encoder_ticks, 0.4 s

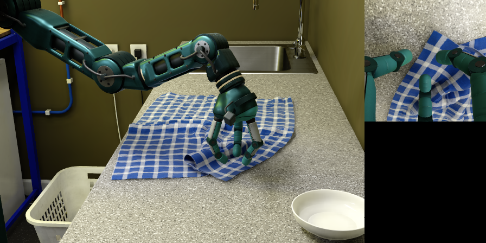R joints 67 59 56 -9 -76 -167, 314 -586 961, 0 1 -100, -16 99 1, 37, tips 0 -29 152, 22 13 152, -22 13 152. Torso joints 625. Camera -425 -1362 1432, 57 75 -34, 79 -62 -3
2807,2721,2680,1943,1182,152,37,0,-29,152,22,13,152,-22,13,152,625

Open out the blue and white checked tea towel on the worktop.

2808,2701,2652,1941,1230,160,38,0,-28,153,24,13,152,-24,14,152,625
